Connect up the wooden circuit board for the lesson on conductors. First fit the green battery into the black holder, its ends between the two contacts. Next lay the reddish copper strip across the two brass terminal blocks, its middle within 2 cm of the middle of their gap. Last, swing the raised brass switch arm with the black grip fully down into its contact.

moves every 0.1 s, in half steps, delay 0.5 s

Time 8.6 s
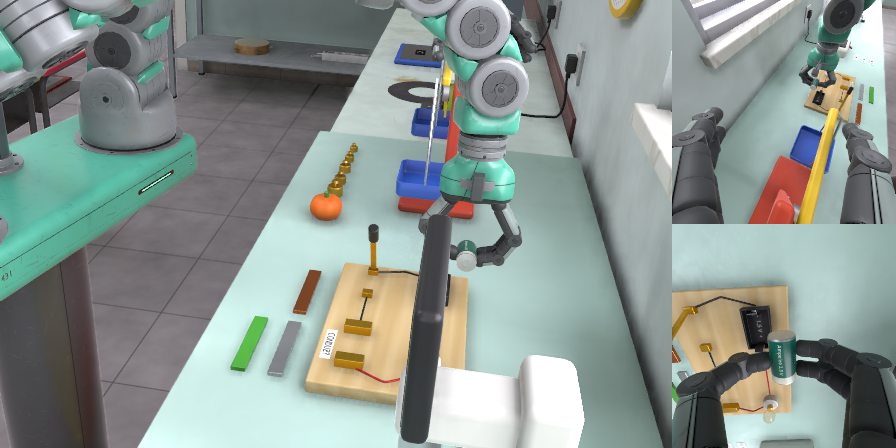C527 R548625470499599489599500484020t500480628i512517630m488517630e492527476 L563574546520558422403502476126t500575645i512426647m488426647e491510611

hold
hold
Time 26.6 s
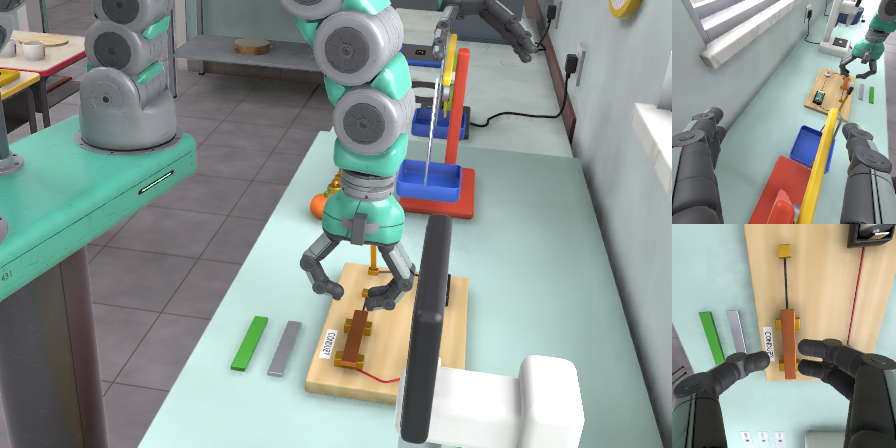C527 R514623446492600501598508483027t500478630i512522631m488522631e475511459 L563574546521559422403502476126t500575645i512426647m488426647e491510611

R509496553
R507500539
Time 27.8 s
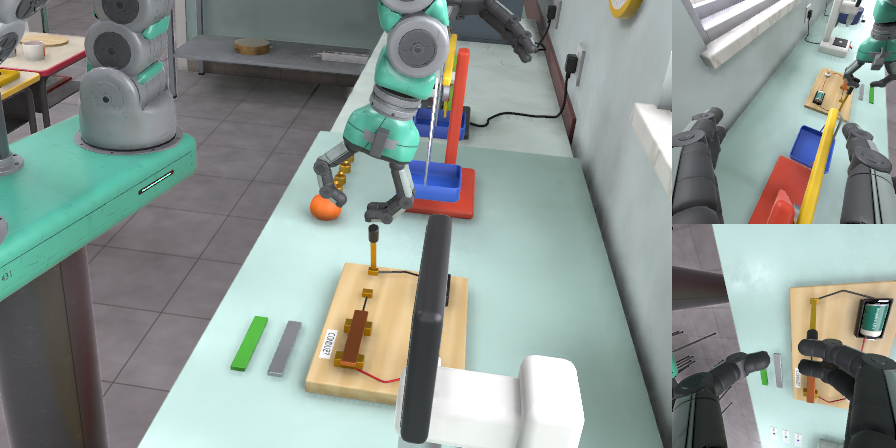C527 R514611474475597504595525484027t500478630i512522631m488522631e478510474 L563574546521558422403502476126t500575645i512426647m488426647e491510611

R499520498
R499518494
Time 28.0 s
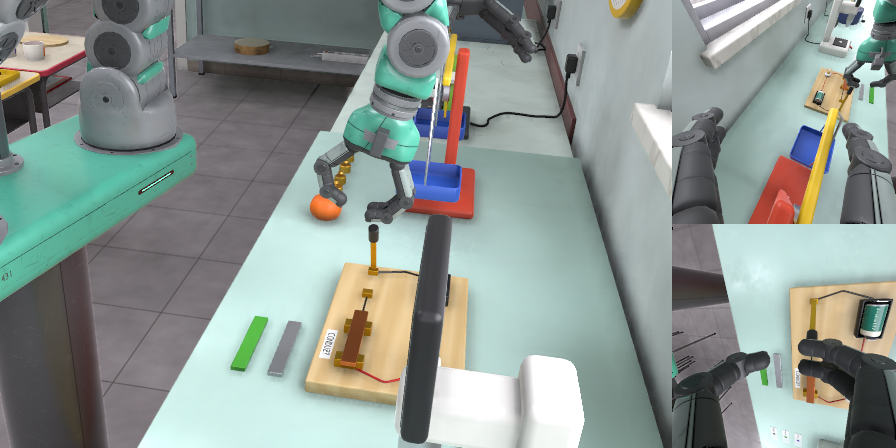C527 R514611474475597504595525484027t500478630i512522631m488522631e478510474 L563574546521558422403502476126t500575645i512426647m488426647e491510611

R499516489500500500500
R497520484
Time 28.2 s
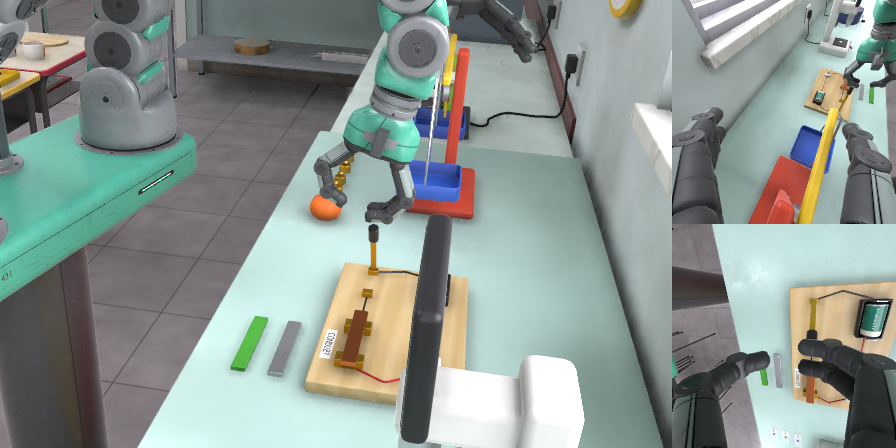C527 R514613474475597504595526484027t500478630i512522631m488522631e479511474 L563574546521558422403502476126t500575645i512426647m488426647e491510611

R495522480
R493528477
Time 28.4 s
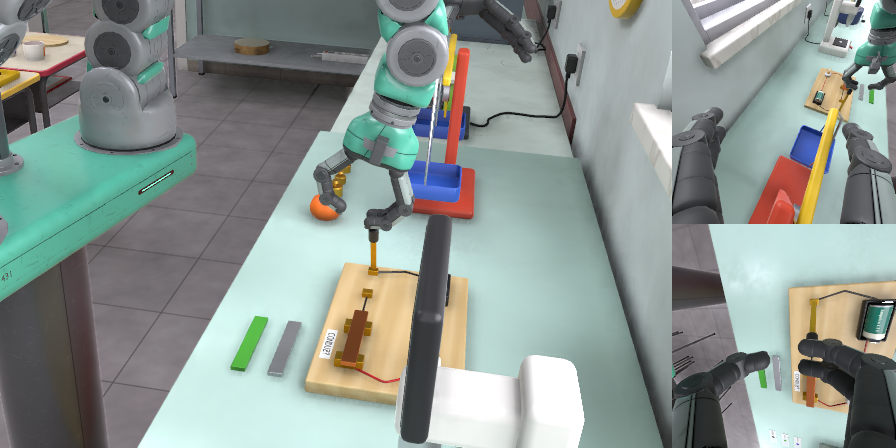C527 R514614474475597504595526484027t500478630i512522631m488522631e479512474 L563574546521558422403502476126t500575645i512426647m488426647e491510611

R494534472
R492538473i500503502m500503502
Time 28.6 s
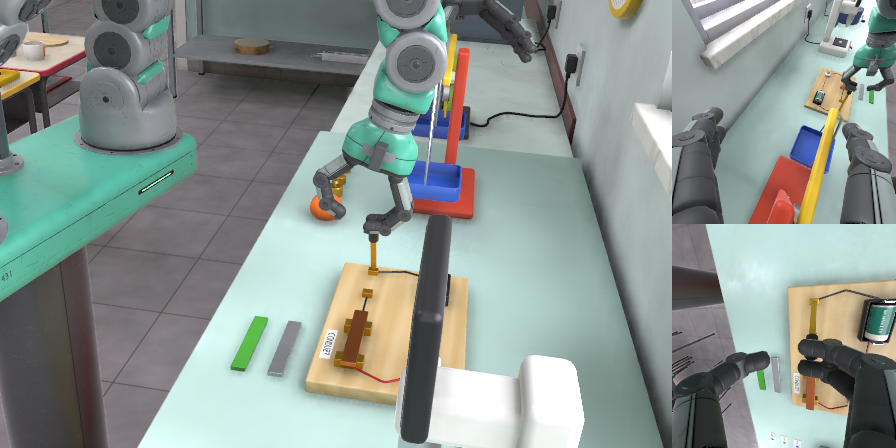C527 R514616473475597504595525484026t500478630i512521630m488520630e480512473 L563574546521558422403502476126t500575645i512426647m488426647e491510611

R493540475i500504503
R494540478m500503501
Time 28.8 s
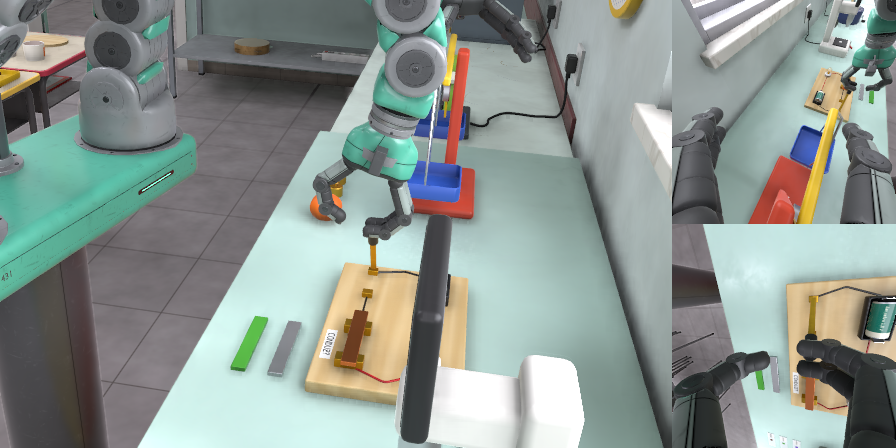C527 R514618471475597504595525484025t500478630i512520630m488520630e480513472 L563574546521558422403502476126t500575645i512426647m488426647e491510611

R497542479i500504503
R496540482i500505503
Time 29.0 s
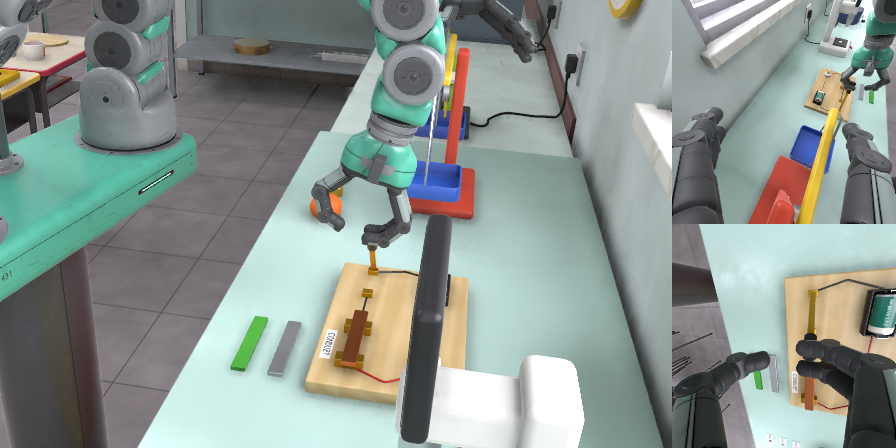C527 R513620469476597504596525484025t500478630i512519629m488520630e481514470 L563574546521558422403502476126t500575645i512426647m488426647e491510611

R496538486
R498534490m500499500
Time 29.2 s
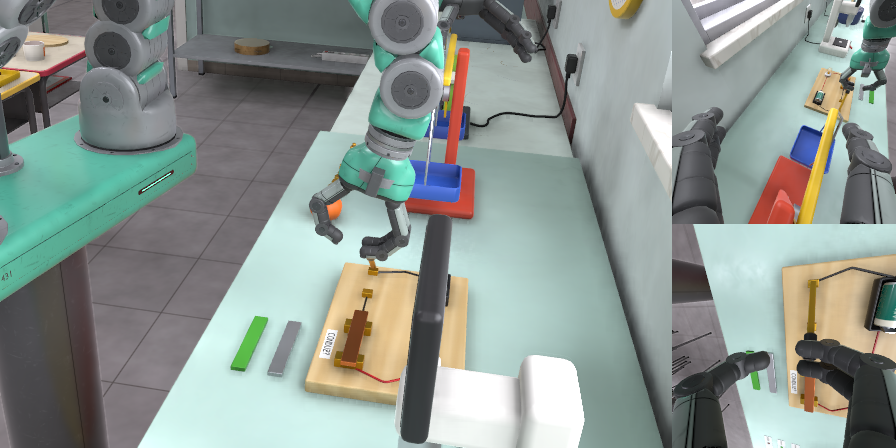C527 R513622467475597504595525484025t500477630i512519629m488520630e481515469 L563574546521558422403502476126t500575645i512426647m488426647e491510611

R498528492i500505503
R499520494
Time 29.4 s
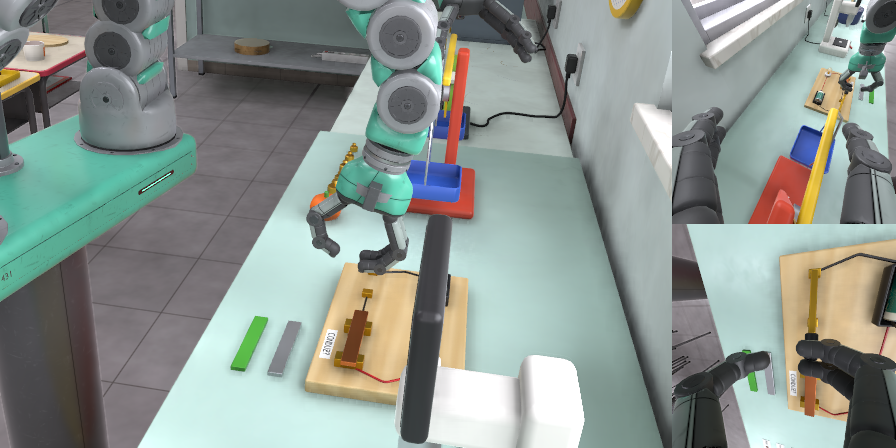C527 R512627464475597504595525484026t500477630i512519630m488522631e483518467 L563574546521558422403502476126t500575645i512426647m488426647e491510611

R500514496i500506503
hold
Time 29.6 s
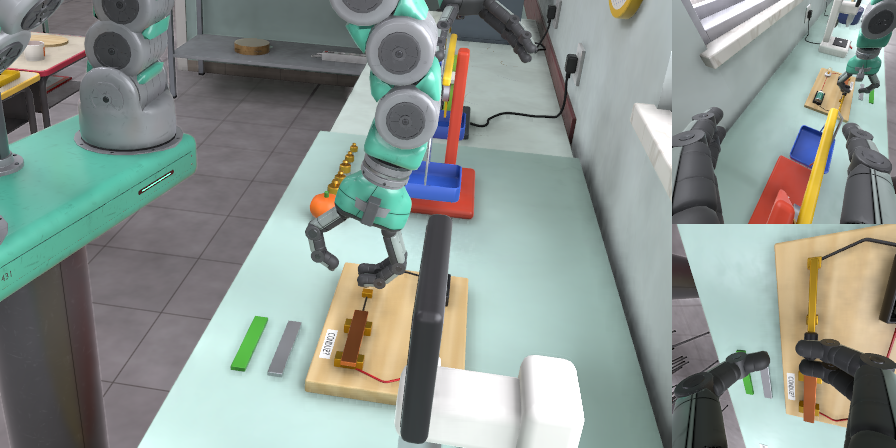C527 R512631462475597505595525484027t500477630i512520630m488523631e484521466 L563574546521558422403502476126t500575645i512426647m488426647e491510611

hold
Ri500509506
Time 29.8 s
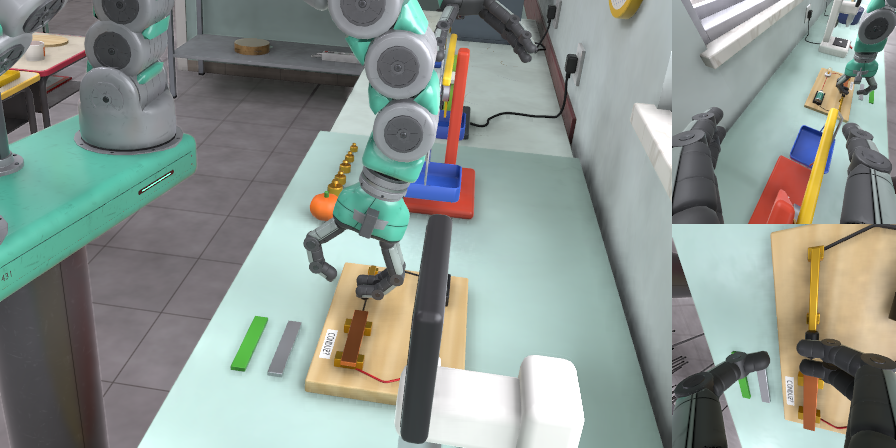C527 R512633461475597505595526484027t500477630i512520630m488523631e484522466 L563574546521558422403502476126t500575645i512426647m488426647e491510611

Ri500510506
R496508497t500497500i500514506m500502500
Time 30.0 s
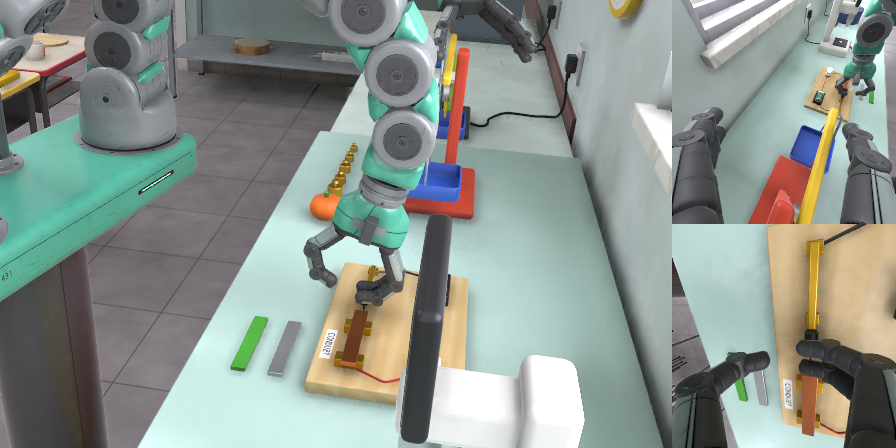C527 R512635461475597505596525484026t500477630i512519629m488522631e485523465 L563574546521558422403502476126t500575645i512426647m488426647e491510611

R496498497t500492500i500521505m500508499
R495482498t500488503i500530508m500513504
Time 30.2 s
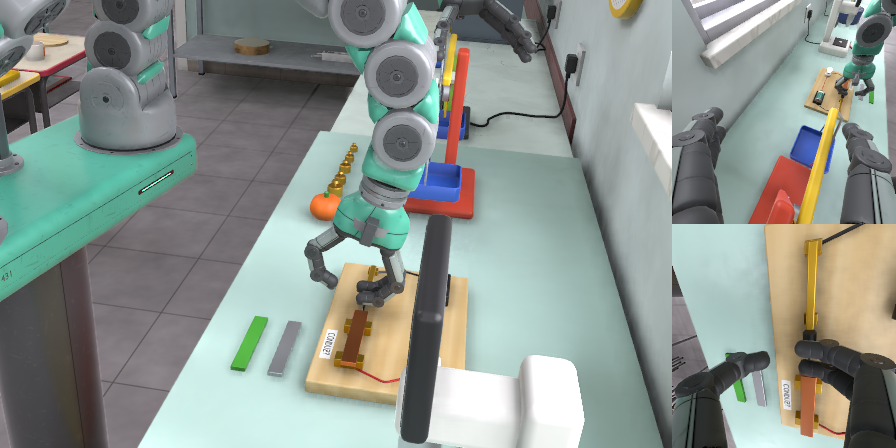C527 R512635461476597505596525485025t500477630i512518628m488522631e485523465 L563574546521558422403502476126t500575645i512426647m488426647e491510611

R493462499t500487508i500536512m500516511
R491450500t500482515i500539513m500517515
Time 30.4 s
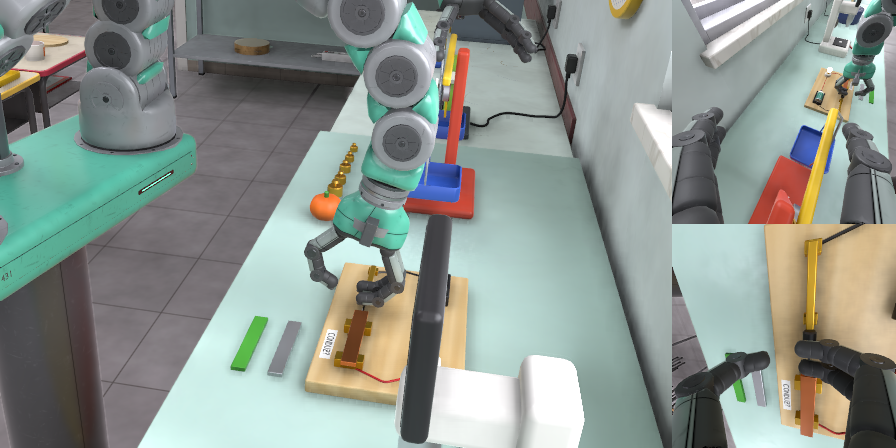C527 R512635461476597505596524485025t500477630i512518628m488522631e485523465 L563574546521558422403502476126t500575645i512426647m488426647e491510611

R491454500498500492500t500483512i500512508m500513509
R489466501499500478500t500486506i500498504m500512504
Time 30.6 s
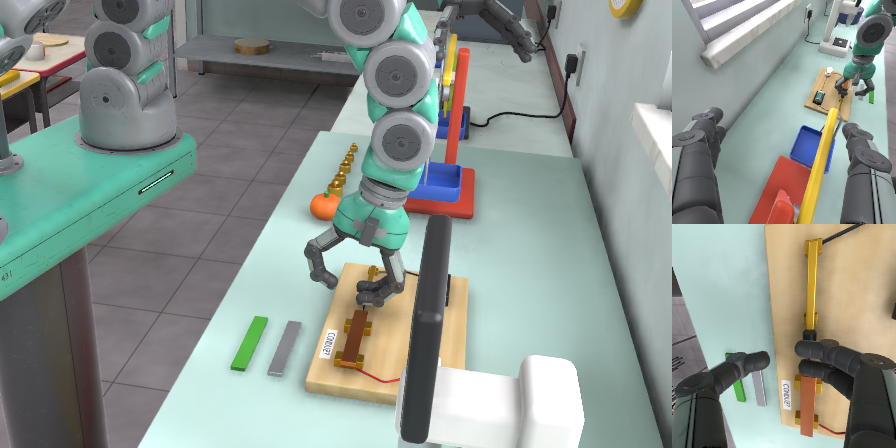C527 R512635461476597504596525485028t500476630i512519629m488523631e485522465 L563574546521558422403502476126t500575645i512426647m488426647e491510611

R485468500499500470500i500490502m500508502
R483462501497500466500i500494501m500505501
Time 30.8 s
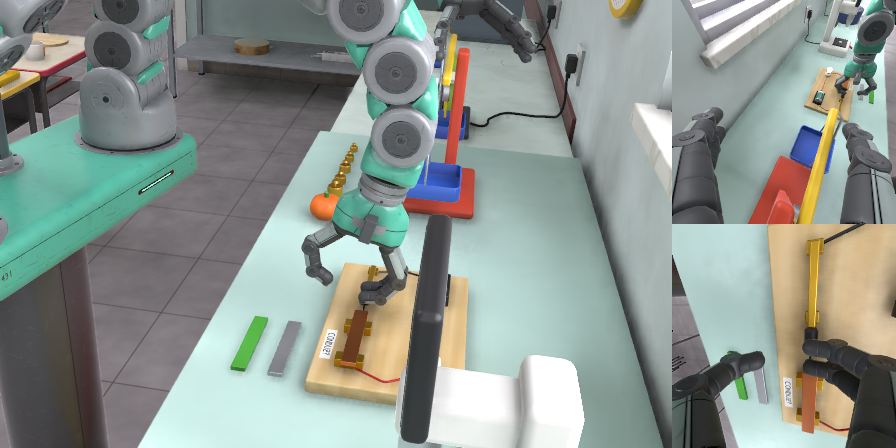C527 R512632461475597504596525484049t500468632i512538635m488531634e483520465 L563574546521558422403502476126t500575645i512426647m488426647e491510611

R478458501497502464500t500499500
R477454502497502464500i500498500
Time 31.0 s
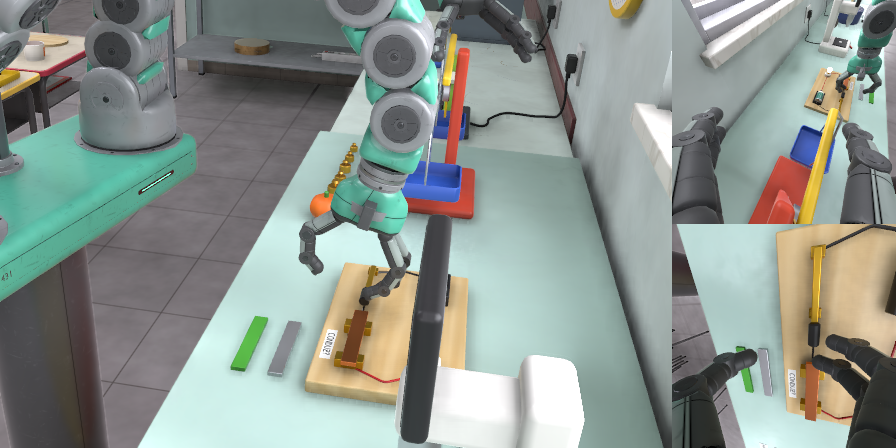C527 R511627461476597504596524484080t500457642i512563644m488543644e480516466 L563574546521558422403502476126t500575645i512426647m488426647e491510611

R476450500497500464500
R478452501497500464500
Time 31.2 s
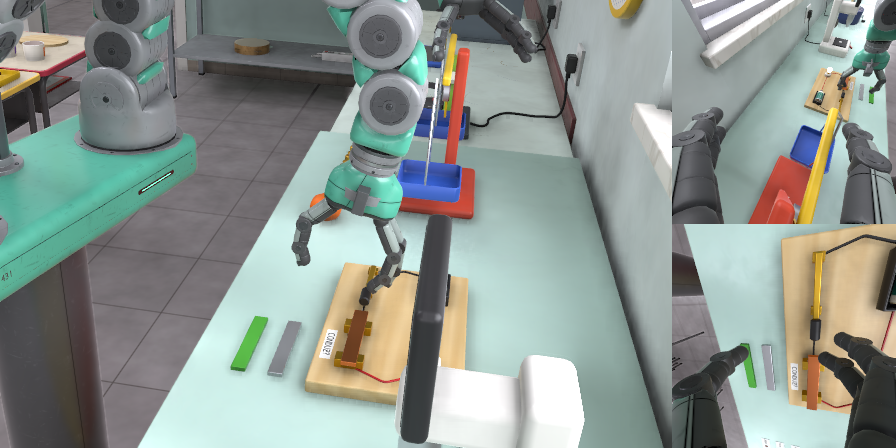C527 R510625461482598504597518484087t500449646i512560646m488548646e477513467 L563574546521558422403502476126t500575645i512426647m488426647e491510611

R477452502497500464500
R476452500497500464500
